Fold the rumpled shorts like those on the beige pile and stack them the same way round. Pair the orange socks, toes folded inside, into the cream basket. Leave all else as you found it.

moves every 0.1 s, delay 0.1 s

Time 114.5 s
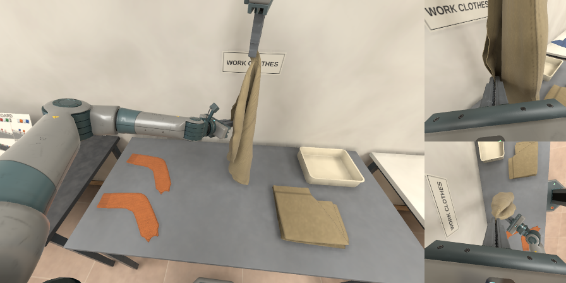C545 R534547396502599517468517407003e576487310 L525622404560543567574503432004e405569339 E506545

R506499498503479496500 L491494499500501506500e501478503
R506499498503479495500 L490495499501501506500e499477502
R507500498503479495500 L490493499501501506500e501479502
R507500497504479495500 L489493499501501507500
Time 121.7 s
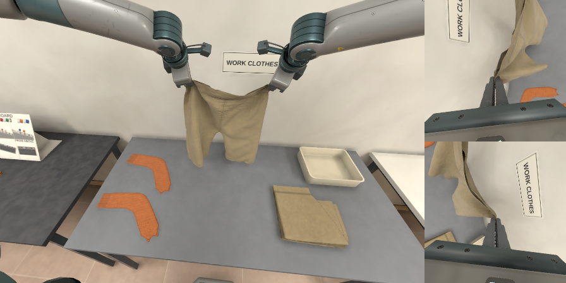C545 R556574396507575566544438565003e614496300 L479574404507574567518565426004e402497323 E506545

hold
hold
hold
hold
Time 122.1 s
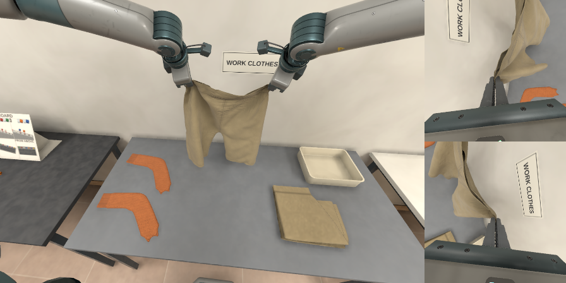C545 R556574396507575566544438565003e614496300 L479574404507574567518565426004e402497323 E506545

hold
hold
hold
hold
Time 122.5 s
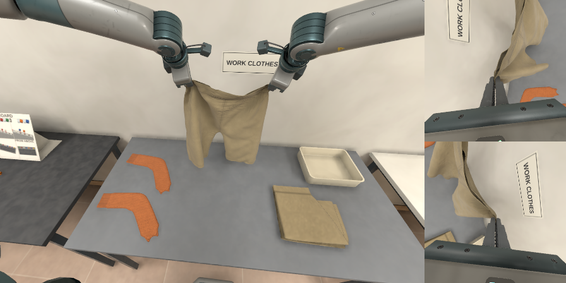C545 R556574396507575566544438565003e614496300 L479574404507574567518565426004e402497323 E506545

hold
hold
hold
hold
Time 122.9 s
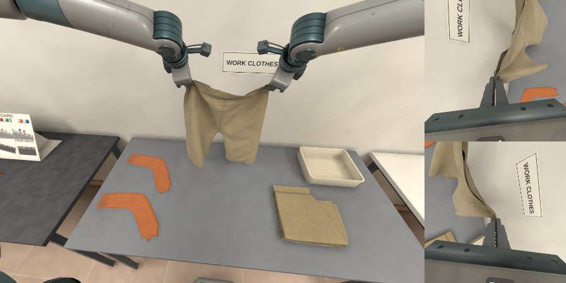C545 R556574396507575566544438565003e614496300 L479574404507574567518565426004e402497323 E506545

hold
hold
hold
hold
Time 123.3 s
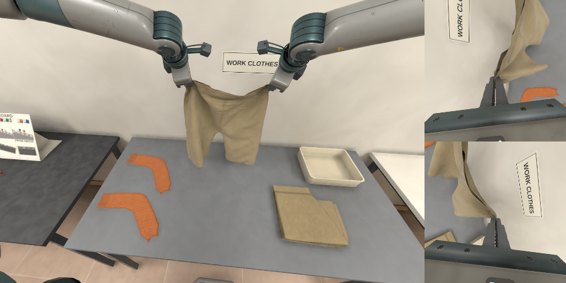C545 R556574396507575566544438565003e614496300 L479574404507574567518565426004e402497323 E506545

hold
hold
hold
hold
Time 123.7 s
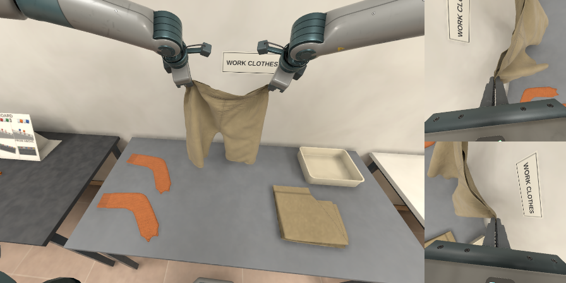C545 R556574396507575566544438565003e614496300 L479574404507574567518565426004e402497323 E506545

hold
hold
hold
hold
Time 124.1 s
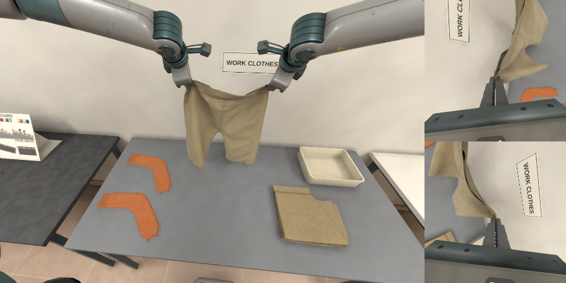C545 R556574396507575566544438565003e614496300 L479574404507574567518565426004e402497323 E506545

hold
hold
hold
hold
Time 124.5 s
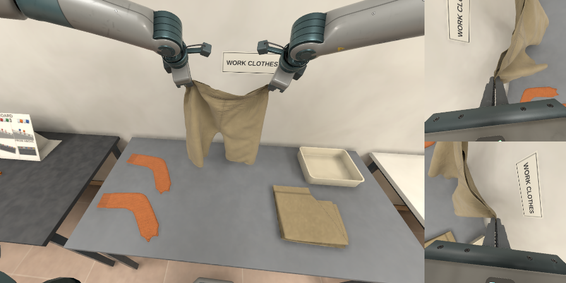C545 R556574396507575566544438565003e614496300 L479574404507574567518565426004e402497323 E506545

hold
hold
hold
R501499498 L499499499500505504500
R501499498498499500500 L498499499499510508500
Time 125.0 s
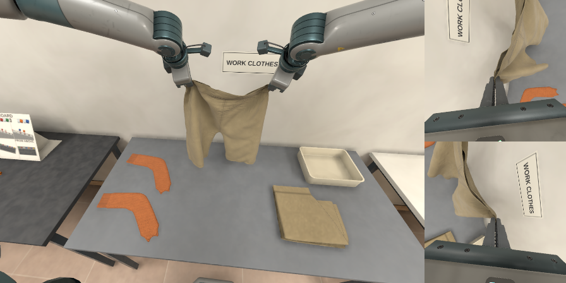C545 R556574396507575566544438565003e614496300 L479574404507574567518565426004e402497323 E506545

R502499498497498499500 L498499499498514511500
R502499498497498499500 L498498498498515512500e498504502
R503499498497498499500 L497498498498515512500e496509504
R503498498497499499500 L497499498498515512500
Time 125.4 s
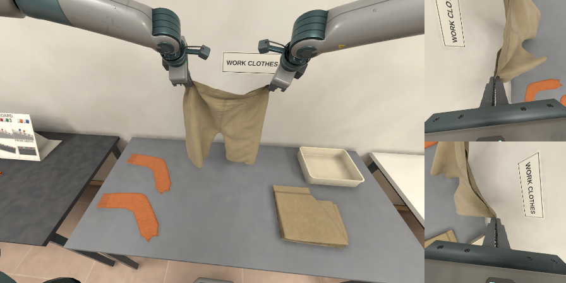C545 R557575396506576564543440567003e615496300 L479574405507576564500564423004e402497322 E506545

R502498498497499499500e494495501 L496500498498515512500
R501499498497498499500e486485499 L497499498498515512500
R499501497497498499500e472470494 L497498498499515512500
R501499497e460460490 L497498498499515512500
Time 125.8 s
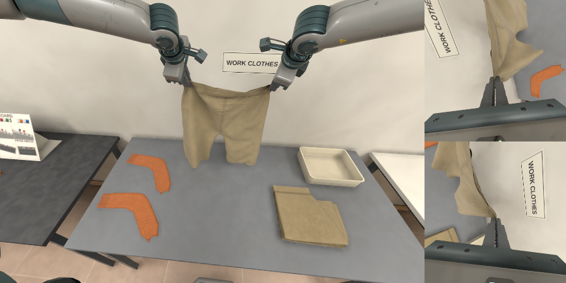C545 R558575396506579561541442570003e613494299 L478575404507579561477561424004e401498323 E506545

R503497498e465467491 L496499498498515512500
R503495498500501500500e479481495 L496499498498514511500
L498499499499510508500
hold
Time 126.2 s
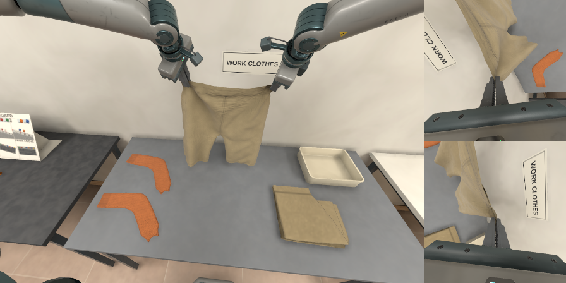C545 R558575396506580560540443572003e603482296 L477575404507581558456554429004e402497323 E506545

L501499499
R501499499
hold
hold
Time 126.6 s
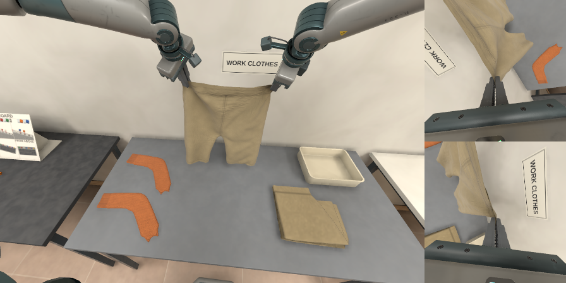C545 R558575396506580560541443572003e602482295 L476575405506582557450552431004e402497322 E506545

hold
hold
hold
hold
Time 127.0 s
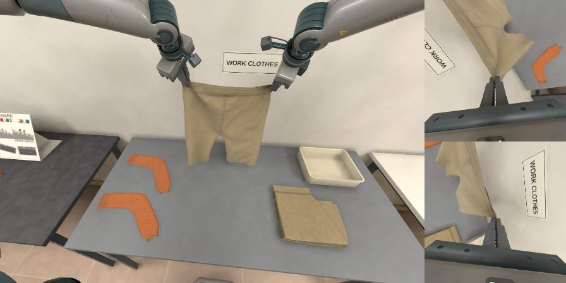C545 R559574396506580560541443572003e602482296 L476575405506582557451552431004e402497323 E506545

hold
hold
hold
hold
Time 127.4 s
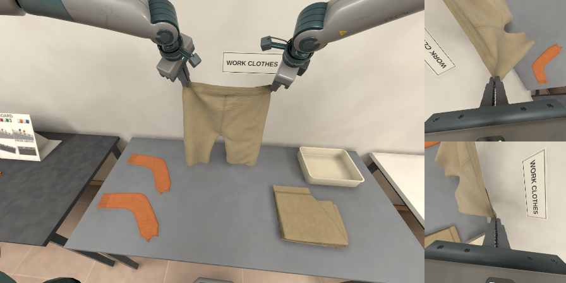C545 R558575396506580560541443572003e602482296 L476575405506582557451552431004e402497322 E506545

hold
hold
hold
hold
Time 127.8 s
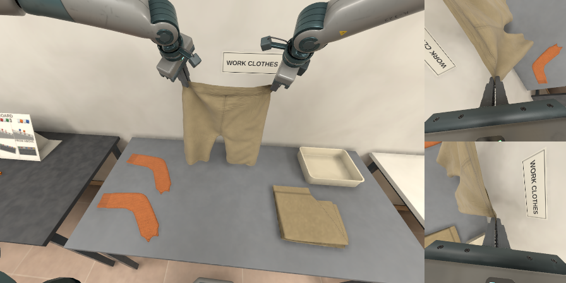C545 R559575396506580560541443572003e602482296 L476575405506582557451552431004e402497322 E506545

hold
hold
hold
hold
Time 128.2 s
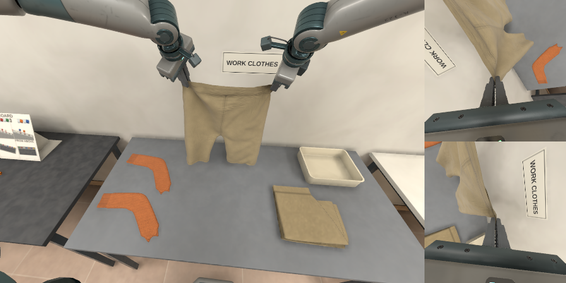C545 R559575396506580560541443572003e602482296 L476575405506582557451552431004e402497322 E506545

hold
hold
hold
hold
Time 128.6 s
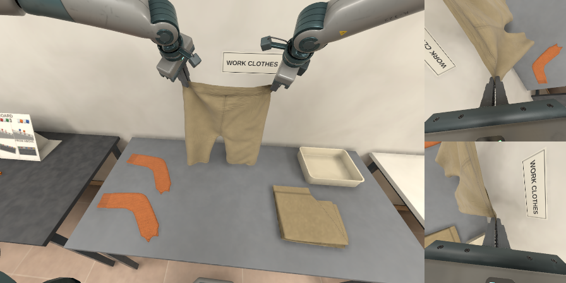C545 R559575396506580560541443572003e602482296 L476575405506582557451552431004e402497322 E506545

hold
hold
hold
hold
hold
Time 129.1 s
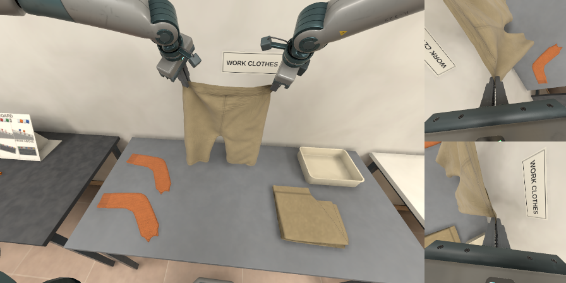C545 R559575396506580560541443572003e602482296 L476575405506582557451552431004e402497322 E506545

hold
hold
hold
hold
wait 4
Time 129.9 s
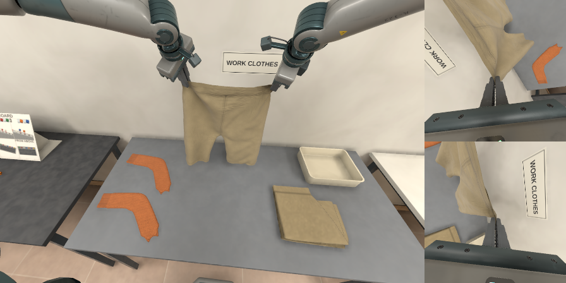C545 R559575396506580560541443572003e602482296 L476575405506582557451552431004e402497322 E506545

hold
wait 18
R501498505503503502500e505510507 L501497505501500500500
R503496513505505504500e510517511 L502496513502499499500
R504495518506507505500e514524514 L503495518
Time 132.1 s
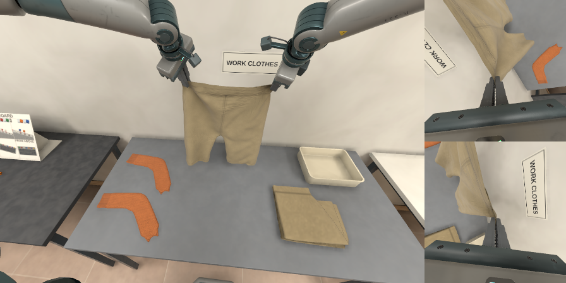C545 R559574397506579560541443571003e603482296 L477575405506582557451553431004e402497323 E506545

R505495521506508506500e515526515 L503495521503498499500
R505495521507508506500e514527515 L503494520503498499500
R504494520507508506500e513526514 L502494520503499499500
R504494521508505504500 L502493521503499499500
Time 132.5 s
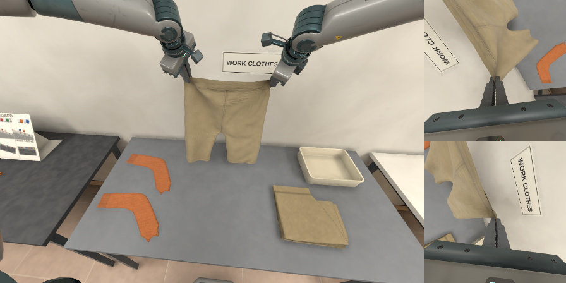C545 R560573404507576565551441563003e608490300 L477574412506580560453555431004e405499325 E506545

R504493523508503502500 L502493523504499499500
R504494526508501501500 L502494525
R503494527507501500500 L502494526504500499500
R504494527507501500500 L502494527
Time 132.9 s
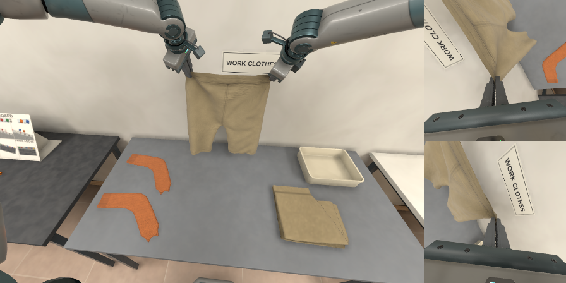C545 R561572412507570571556438555003e610496303 L478572421506578562454558432004e408501327 E506545

R503494526508501500500 L502494527504500499500
R503493526508500500500 L502494526
R504493525508500500500 L503494525504500500500e517509510
R504493526508500500500 L503493525504499500500e518509510
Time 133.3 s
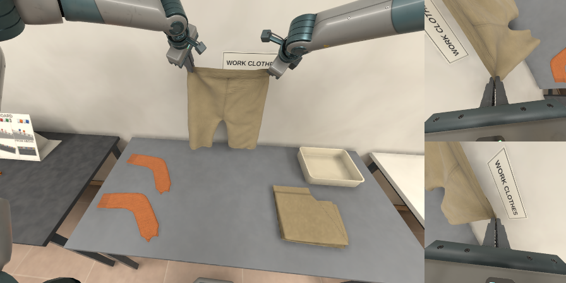C545 R562570422508564576557434549003e608499306 L479571430507576565455560434004e411504330 E506545

R504493526508501500500 L503493526504499500500e518510510
R504493526508501500500 L503494526504500499500e517513511
R504494526508501500500 L502494526504500499500e517514511
R504494526508501500500 L501494526e518514511
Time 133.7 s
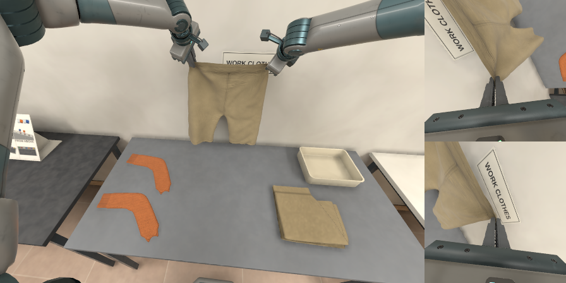C545 R564568432508557582557430543003e606503310 L480569440507573567455563436004e416507333 E506545

R504494524507501500500 L502494524503500499500
R503494516505500500500 L501495516
R502496507503500500500
L500498500
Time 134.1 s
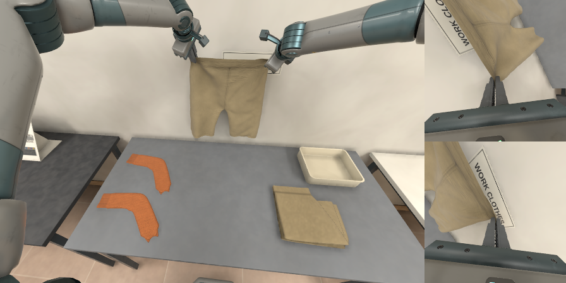C545 R565567440509551586557427538003e604507313 L481568448508572569456565438004e421510335 E506545

hold
R500498497
hold
L499499499
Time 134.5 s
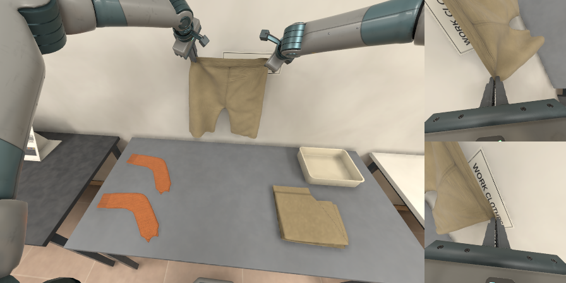C545 R565567441509550586557427537003e604507314 L481567449508571570456565439004e421510336 E506545

hold
hold
R500500498 L499500497
R500505497e496510503 L499505497e505511502
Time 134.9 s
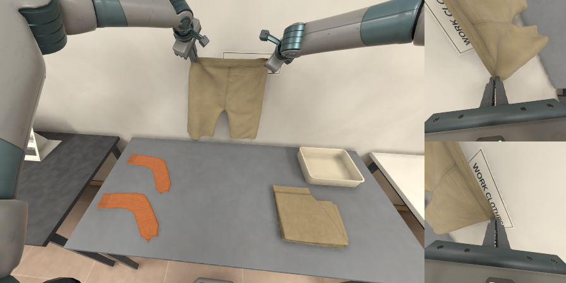C545 R565567441509550586557427537003e604507313 L481568449508571570456565439004e421510336 E506545

R500514498e496519503 L499514498e505520502
R500524498e496527503 L499523498e505528503
R501530499e497532505 L500530499e504533504
R501531499e498532505 L500531499e503533504
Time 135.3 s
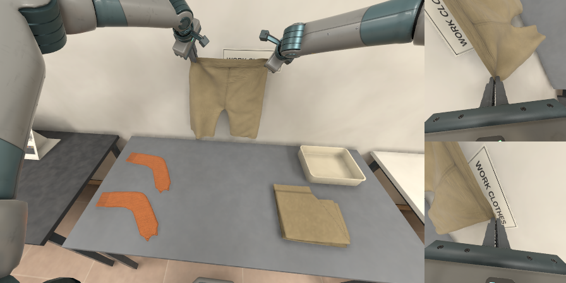C545 R565567441509550586557427537003e604507314 L481568449508571570456565439004e422510336 E506545

R501526498e498529504 L499526498e503530503
R500523498e497528503 L499522497e503529502
R500522497e497529503 L499521497e504529502
R500523497e497530503 L499523497e504531503
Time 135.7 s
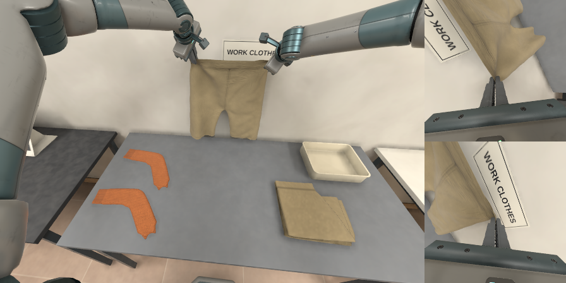C545 R565569441509550586557427537003e604508314 L481569449508571570456565438004e421511336 E506545

R500523498e497529503 L500523498e505531503
R501520499e496527502 L500520499e505529502
R500513499e496520502 L500513499e505522502
hold
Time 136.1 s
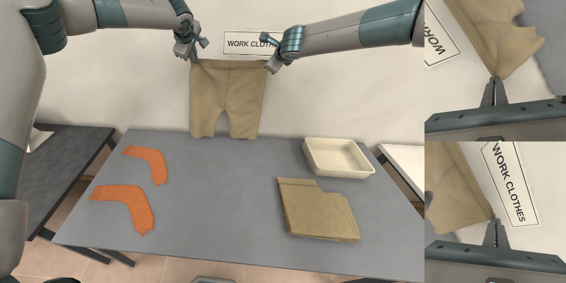C545 R565568441509550586557427537003e604507314 L481569449508571570456565439004e421511336 E506545

L499499497
R500498497
hold
hold
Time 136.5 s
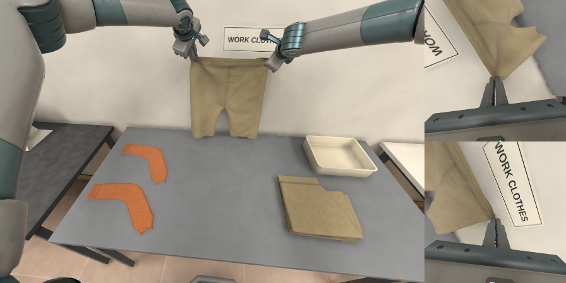C545 R565566441509550586557427537003e604507314 L481567449508571570456565439004e421510336 E506545

hold
hold
hold
hold
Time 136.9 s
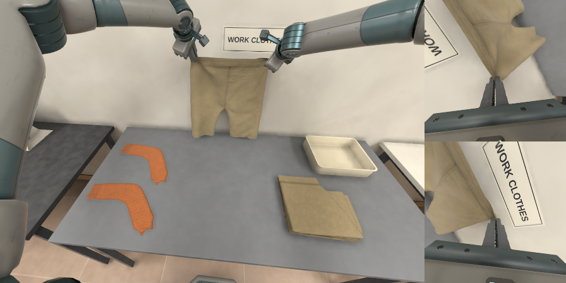C545 R565567441509550586557427537003e604507314 L481567449508571570456565439004e422510336 E506545

hold
hold
hold
hold
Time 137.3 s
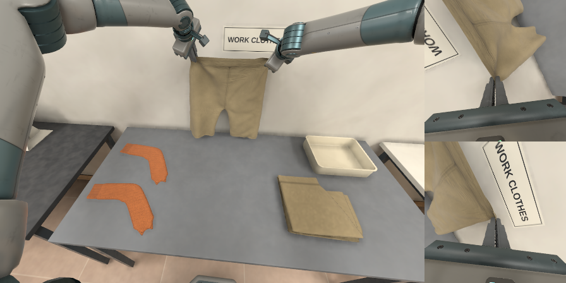C545 R565567441509550586557427537003e604507314 L481567449508571570456565439004e421510336 E506545

hold
hold
hold
hold
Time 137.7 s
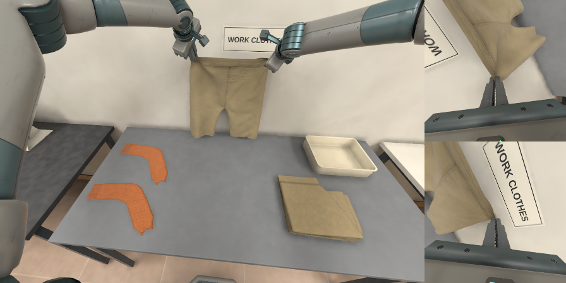C545 R565567441509550586557427537003e604507314 L481567449508571570456565439004e422510336 E506545

hold
hold
hold
hold
hold
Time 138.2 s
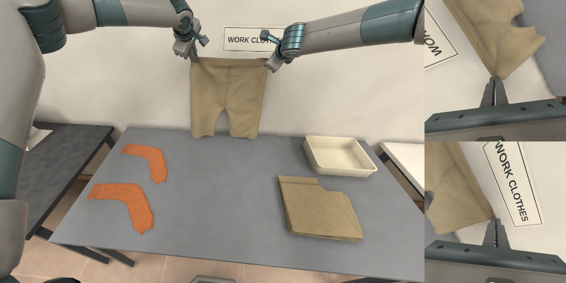C545 R565567441509550586557427537003e604507314 L481567449508571570456565439004e422510336 E506545

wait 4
R500507492499500499500 L499507492501498499500
R499515486497500499500 L498515485502496497500
R499521481496500499500 L498520480502495496500
R499522480495499499500 L497521479502495495500
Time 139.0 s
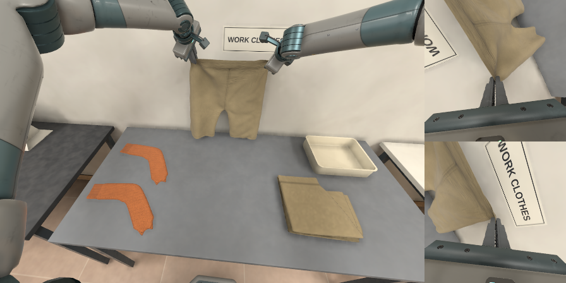C545 R565569439509551585556427538003e604507313 L481570448507570571458566438004e420510335 E506545

R498522479495499499500 L497522479502495495500
R498523479495499499500 L497523479501495496500e488512502
R498523478496500499500 L497523479e486517503
R498523478497500500500 L497522478
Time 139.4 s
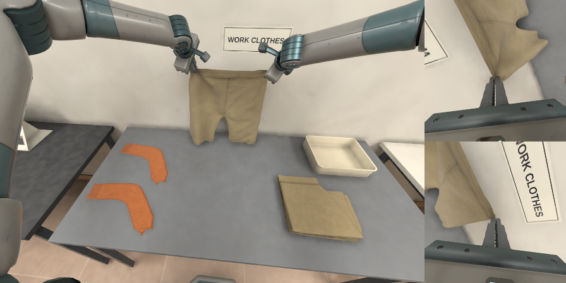C545 R564577433508556582555429543003e607508313 L481578441507568573465570438004e415511335 E506545

R498522478497500500500 L498521478499500499500
R499521477497500500500 L497521477
R499521476497500500500 L498522476
R498522476497500500500e509514502 L498522476499500500500
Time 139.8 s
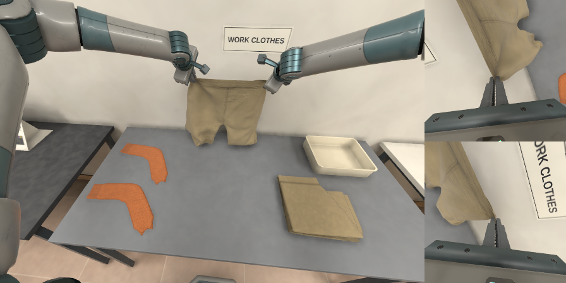C545 R564585426508559580555430546003e609510312 L480586434507569572467570437004e410515335 E506545

R498523477497500500500e512520502 L497522477
R498522477497500501500e512520502 L497521478498500500500
R499522478497500500500 L498522477
R498521477497500500500 L498521477
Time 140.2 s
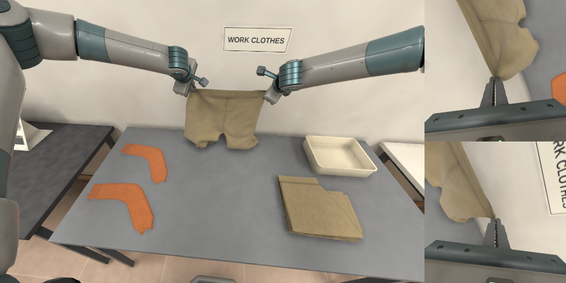C545 R563593418508562578555432548003e614514312 L479594427507570572467569436004e406517335 E506545

R498521477497501500500 L497522476499500501500
R497522477497501500500 L497522477
R498522477497500500500 L497521477498499500500e498508502
R498523476497500501500 L497522477
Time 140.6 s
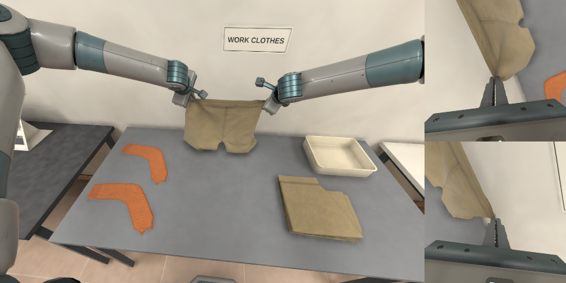C545 R562601411508565576555434550003e616518312 L478602419507571571467568435004e404520335 E506545

R499522476497500501500e508517501 L498522476498500500500
R498523475496500501500e511524501 L498523475497500501500
R498523474495500500500e509523502 L497523475497500501500
R498524474495500500500e506518502 L497524474497500500500
